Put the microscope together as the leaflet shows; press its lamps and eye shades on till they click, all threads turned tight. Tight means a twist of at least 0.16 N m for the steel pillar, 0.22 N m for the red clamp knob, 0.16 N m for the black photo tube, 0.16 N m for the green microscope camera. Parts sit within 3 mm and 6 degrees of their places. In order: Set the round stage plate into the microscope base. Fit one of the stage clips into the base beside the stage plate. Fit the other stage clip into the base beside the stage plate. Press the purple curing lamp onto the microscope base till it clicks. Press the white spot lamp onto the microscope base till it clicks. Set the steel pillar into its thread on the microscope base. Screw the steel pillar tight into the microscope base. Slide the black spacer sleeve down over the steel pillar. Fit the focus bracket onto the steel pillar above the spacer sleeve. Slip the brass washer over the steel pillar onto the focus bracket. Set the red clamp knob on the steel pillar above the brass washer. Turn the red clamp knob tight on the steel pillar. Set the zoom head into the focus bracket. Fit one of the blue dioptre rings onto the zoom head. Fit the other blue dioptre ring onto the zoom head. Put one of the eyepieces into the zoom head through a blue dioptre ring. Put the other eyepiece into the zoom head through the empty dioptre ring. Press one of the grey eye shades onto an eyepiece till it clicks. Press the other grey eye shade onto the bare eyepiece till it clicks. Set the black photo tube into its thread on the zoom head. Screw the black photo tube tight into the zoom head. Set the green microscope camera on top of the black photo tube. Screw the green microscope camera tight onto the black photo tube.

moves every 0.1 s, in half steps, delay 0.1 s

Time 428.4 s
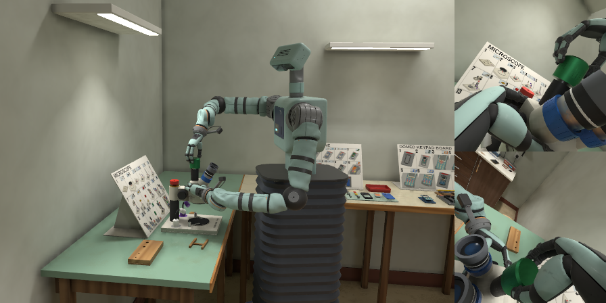C510 R468586657501600500445500416038t513514604i521565605m505564605e490531749 L472613650499513599599513499072t512504605i520418606m505421607e566605589

R502496501
hold
hold
hold
hold
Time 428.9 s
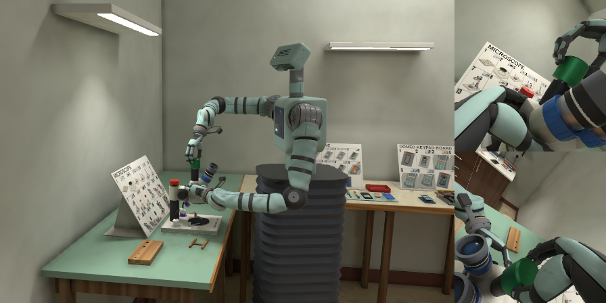C510 R467586657501600500445500416038t513514604i521565605m505564605e490530749 L472613650499513599599513499072t512504605i520418606m505421607e566605589

hold
R504498500502538501500t503532490i497483496m500485495
R504498500502578501500t504538486i497479495m500481494
R503498499499590502500t504539485
R503498499499592502500m499481493 Lt501471501i499513502
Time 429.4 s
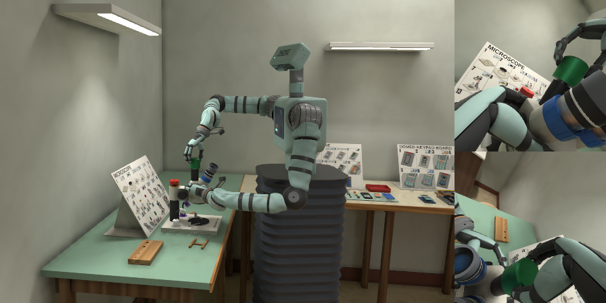C510 R468586657500600500414500449038t512514604i520564605m506564605e489527743 L472613650499513599599513499072t512504605i520418606m505421607e566605589

R504498500502592501500
R503498499502592501500t504531490i498484496m500485495
R503498499502592501500t501511498i499494499m501495499
R504498502502584501500t500499500i500501500m501500500
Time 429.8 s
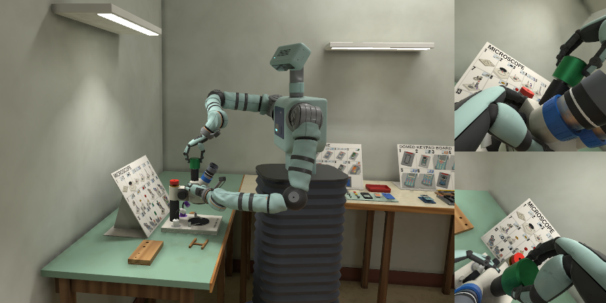C510 R468586657500600500402500517039t512513604i520564605m505564605e489520725 L472613650499513599599513499072t512504605i519418606m505421607e566605589

R504498502502550501500t500499500m500501500
R502498501502514501500t501499500i500502500m500502500
R503498504500496500500t501498500i500502500m500502500
R503498504500486500500t501494500i500506500m500505500
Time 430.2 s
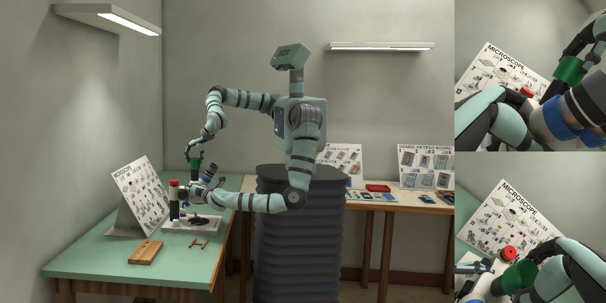C510 R468586657500600500407500536044t512511604i521567605m505567605e490517719 L472613650499513599599513499072t513504605i519418606m505421607e566605589

R504498502500450500500t501493500i500507500m500507500
R502496501500412500500t501496500i500504500m500504500
R500496504500394500500
R502498505498390499500t500501500
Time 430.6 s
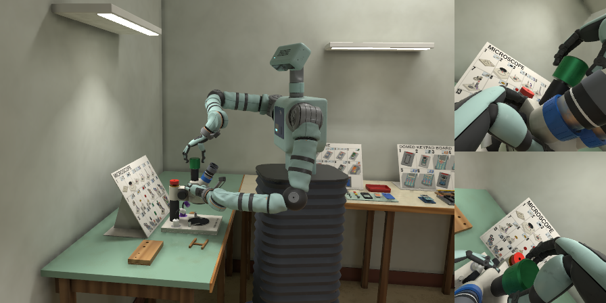C510 R468586656500600501402500481055t513505604i521573605m505572605e488525734 L472614650499513599599513499072t513504605i519418606m505421607e566605589

R503498504498390499500
R502496501498390499500
R500498500498390499500
R500496500498392499500
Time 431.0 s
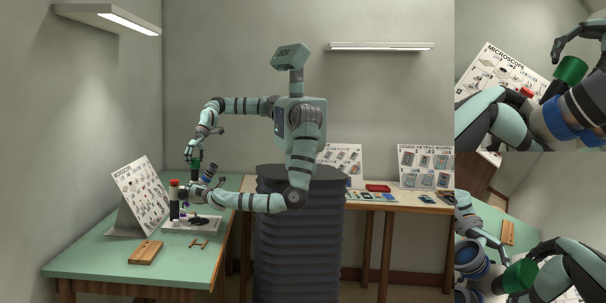C510 R468586657500600502449502414054t513506604i521573605m505572605e490532749 L472613650499513599599513499072t513504605i519418606m505421607e566605589

R500496500498392499500
R500496500498392499500 Lt499471501i500513502
R503496499496392498500
R503496499497390496500t500503500i499497500m500497500
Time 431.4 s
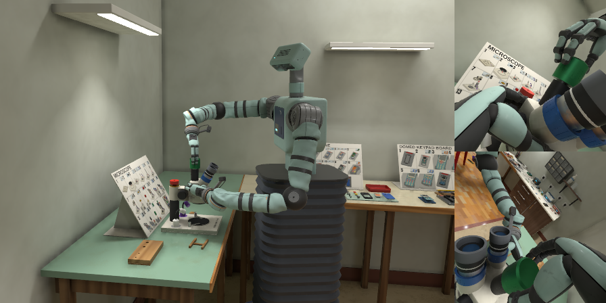C510 R467586657499600501528501404054t513506604i521573605m505572605e489540744 L472613650499513599599513500072t512504605i519418606m505421607e566605589

R503496499499390497500t500505500i499495500m500495500
R505496498500398500500t500505500i500495500m500495500
R505496498500436500500t500505500i500495500m500495500
R503496499500478500500t500504500i500495500m500495500
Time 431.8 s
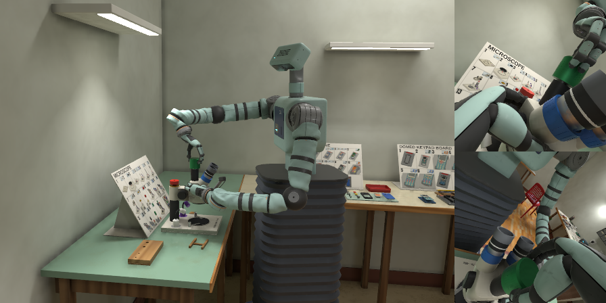C510 R468586656500600500583500444044t513511604i520567605m505567605e489541726 L472614650499513599599513499072t512504605i519418606m505421607e566605589

Rt500499500i500495500m500495500
Rt499500500i500499500m500499500
R504496502500508500500t501515498i499493499m500494498
R503498504502548501500t502531492i499487497m500487495
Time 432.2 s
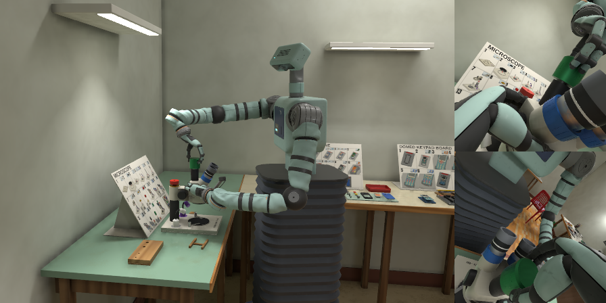C510 R468586656500600500579500439040t512512604i520565605m505564605e489541726 L472614650499513599599513499072t512504605i519418606m505421607e566605589

R500498504502588501500t504541485i498480495m499481493e501502587
R502496505500606500500t504539486
R502496505497612501500t505540485i497479495m499480493
R501496503497612501500t505539485m500480493
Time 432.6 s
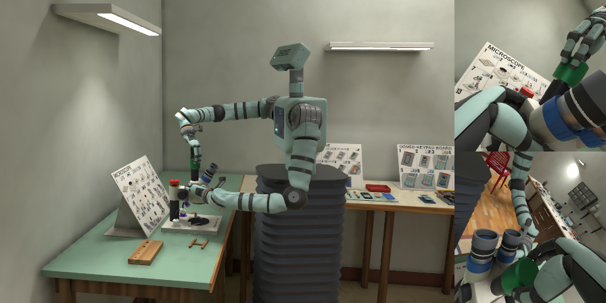C510 R467586657500600502521502402038t512514604i520564605m504564605e489539745 L472613650499513599599513499072t512504605i519418606m505421607e566605589

R502496501497610501500
R504496502497608501500
R504496502499606502500
R504496502500606500500
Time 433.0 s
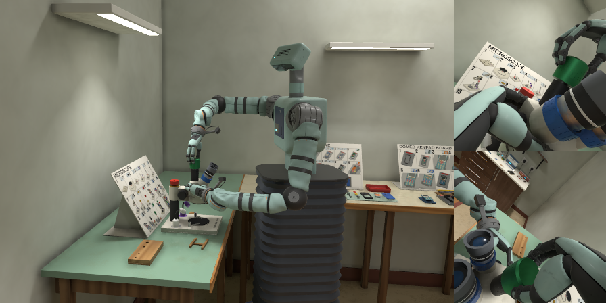C510 R468586657500600501442501418038t512514604i520565605m504564605e490528748 L472613650499513599599513499072t512504605i519418606m505421607e566605589

R504496502499610502500
R503496499499612502500
R503496499501612503500t503532490i498482496m501484495
R504496502502612501500t501513498i499493499m500494499
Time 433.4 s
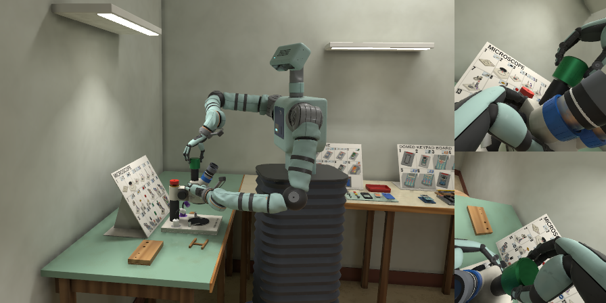C510 R468586657501600499401501489038t512514604i520565605m504564605e488521732 L472613650499513599599513499072t512504605i519418606m505421607e566605589

R502496501502606501500t500499500i500501500m499500500
R502496501503566504500i500502500m499501500
R504496502503520504500t501499500i500502500m500502500
R503496504502498501500t501499500i500502500m500502500
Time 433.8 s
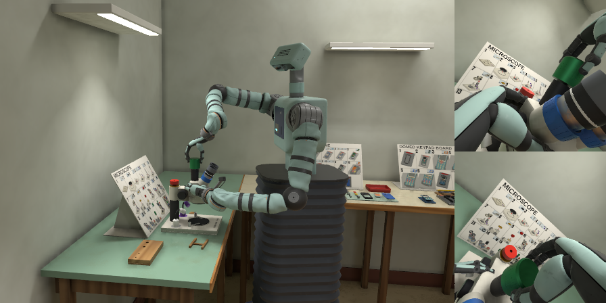C510 R468586657499600500407500538043t512511604i520567605m504566605e490515718 L472614650499513599599513499072t512504605i519418606m505421607e566605589

R503496504500488500500t501496500i500505500m500505500
R501498503500454500500t501492500i500508500m501508500
R500498500501414498500t500495500i500505500m501505500
R501498503501396498500t500498500i500501500m501502500
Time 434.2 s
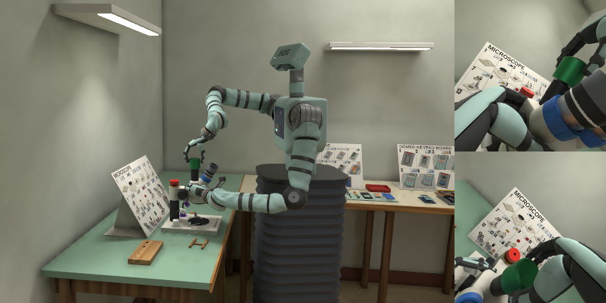C510 R468586657501600501400500503055t513505605i520573605m505572605e489520728 L472614650499513599599513499072t512504605i519418606m505421607e566605589

R502496505498392499500t500501500e500542599
R503496504497390501500
R502498501497390501500
R502498501498392499500
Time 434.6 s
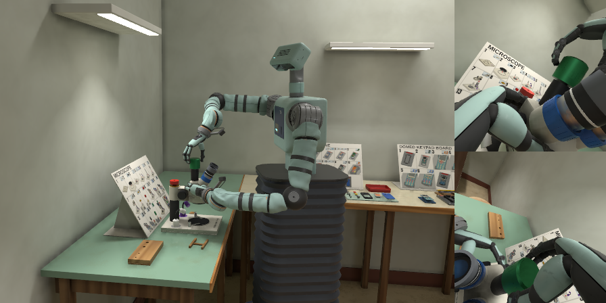C510 R468586657500600501430501428054t513506605i520572605m505572605e489527746 L472613650499513599599513499072t512504605i519418606m505421607e566605589

R500496500498394499500
R498496499498396499500
R500496500498394499500
R503496499498390499500
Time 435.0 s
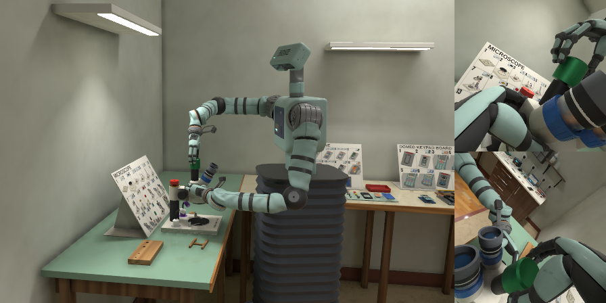C510 R467586657499600502504502400054t513506605i520572605m505572605e490534747 L472613650499513599599513500072t512504605i519418606m505421607e566605589

R504496497499390497500t500501500i500499500m500498500
R503496499499392497500t500505500i500495500m500495500
R504496500499394497500
R504496500500428500500i500495500m500495500
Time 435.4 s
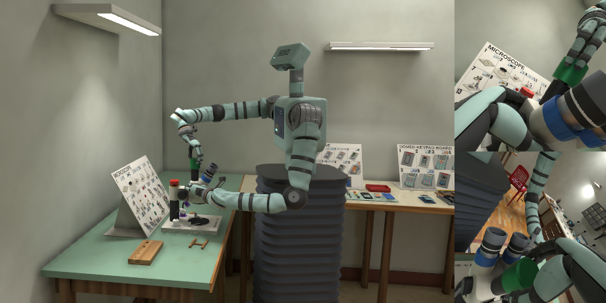C510 R468586657500600500576500435047t513509605i520569605m505568605e489540730 L472613650499513599599513500072t512504605i519418606m505421607e566605589

R504496500500472500500t500504500i500495500m500495500
Rt500504500i500495500m500495500
Rt500499500i500495500m501500500
Rt501512498i499495499m500495498
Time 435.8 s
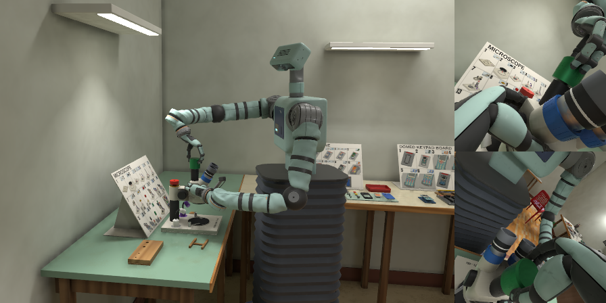C510 R468586657500600500583500445042t513510605i520565606m505565606e489540726 L472613650499513599599513499072t512504605i519418606m505421607e566605589

R502498501t502527494i498488498m500487496
R502498501502516501500t504540486i498481495m499481493
R502498501502560501500i498480495
R501498503499596502500t504540485i498478494m500480493
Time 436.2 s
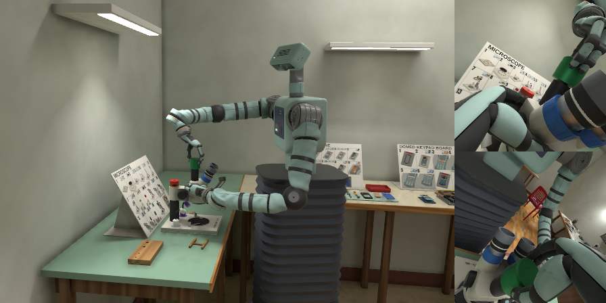C510 R468586656500600501570501429038t513513604i520564605m505564605e489540731 L472614650499513599599513499072t512504605i519418606m505421607e566605589

R502498505499610502500
R502498505497610501500e507464579
R501498503497608501500
R502498501498606499500
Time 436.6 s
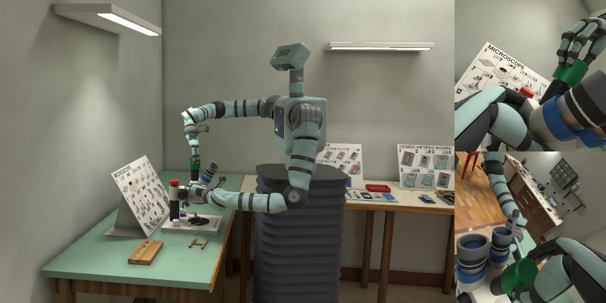C510 R467586657500600501494501400038t512513604i521564605m506564605e490532748 L472613650499513599599513499072t512504605i519418606m505421607e566605589

R504498502498602499500e501450503
R504498502499600502500
R504498502499604502500
R504498502499610502500
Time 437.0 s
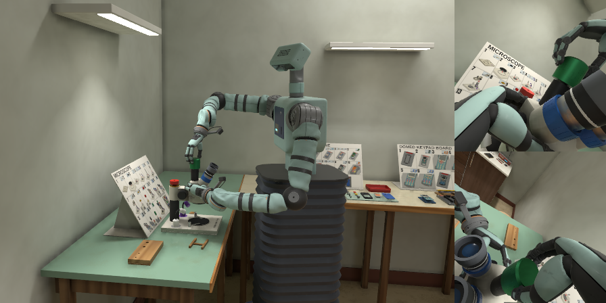C510 R468586657501600500426501433038t511514604i521564605m506564605e489524745 L472614650499513599599513499072t512504605i519418606m505421607e566605589

R502498501502612501500
R502498501502612501500t505531491i497484496m498484495
R504498502501612503500t502511498i499495499m499494499e509450387
R504498502503602504500t499500500i500501500m500501500
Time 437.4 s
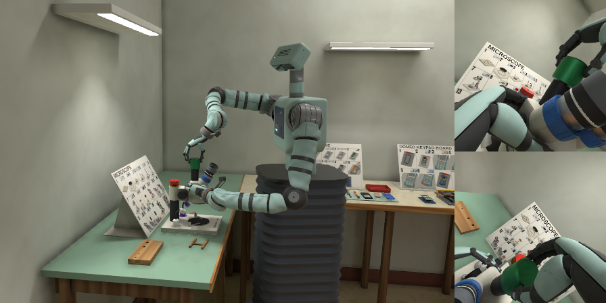C510 R468586657500600499402500521040t512512604i521565605m505564605e489515725 L472613650499513599599513499072t512504605i519418606m505421607e566605589

R502496501504560502500t499499500i501501500
Rt499499500i500502500m501502500
R502498505502498501500t501499500i500502500m501502500
R503498504500486500500t501495500i500505500m500505500
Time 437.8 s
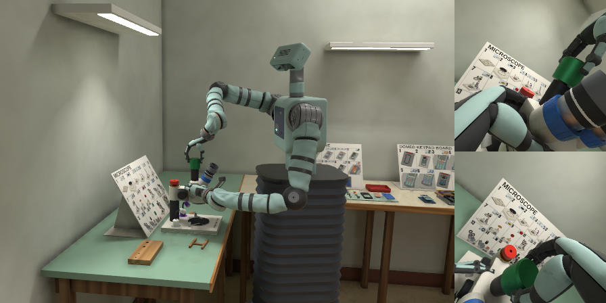C510 R468586657500600500407500536044t511510604i521567605m506567605e491512717 L472613650499513599599513499072t512504605i519418606m505421607e566605589

R502498501500450500500t501492500i500507500m500508500
R499496502500412500500t501495500i499504500m499505500
R501496503500394500500t501499500i499502500m499501500
R503498504498392499500m499499500
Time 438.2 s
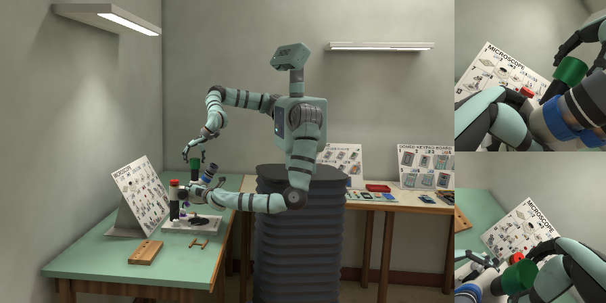C510 R468586657500600501402500480056t512504605i520572605m506573605e489519733 L472613650499513599599513499072t512504605i519418606m505421607e566605589

R503498504498392499500t500502500
R501498503498390499500
R502496501498394499500t500501500
R500496500498400499500
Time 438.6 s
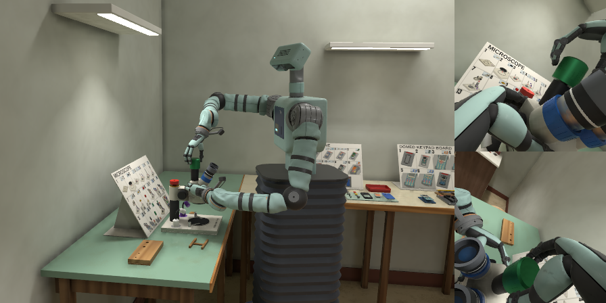C510 R468586657500600502448502415054t512506605i520572605m505572605e490526748 L472613650499513599599513499072t512504605i519418606m505421607e566605589

R498496499498398499500
R498496499498394499500
R503496499496390498500
R504496500497390496500t500502500i500498500m500498500
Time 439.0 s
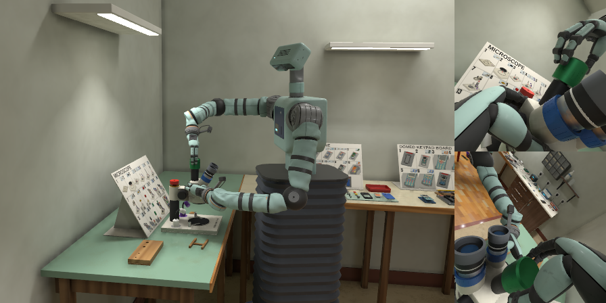C510 R467586657499600501525501403054t512506604i520572605m505572605e489536744 L472613650499513599599513500072t512504605i519418606m505421607e566605589

R504496500499390497500t500505500i500495500m500495500
R505496498500394500500
R504496497500428500500t500505500i500495500m500495500
R503496499500472500500t500504500i500495500m500495500
